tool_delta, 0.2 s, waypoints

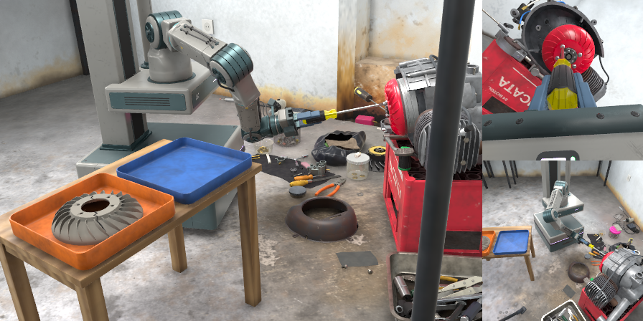R 216 584 1585, 97 -19 -13, -23 -77 -59, 31. Base. Camera 952, -2 42 91, 100 6 0

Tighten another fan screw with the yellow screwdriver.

R499501501500500500490 B500500500
